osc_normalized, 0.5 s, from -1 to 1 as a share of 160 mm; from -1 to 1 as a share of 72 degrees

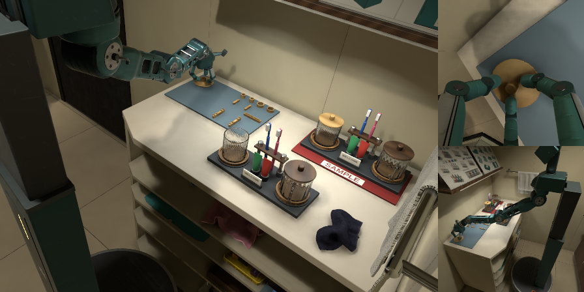R 714 303 44, 29 19 -94, -79 -51 -35, 34, tips 0 -25 153, 22 13 152, -22 13 152. Base. Camera -263 -728 821, 57 52 -63, 72 -69 8

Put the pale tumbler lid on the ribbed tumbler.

[-0.003, 0.000, -0.016, 0.000, 0.000, 0.000, 0.66, 0.000, 0.029, -0.002, -0.025, -0.012, -0.002, 0.027, -0.016, -0.002, 0.000, 0.000, 0.000]
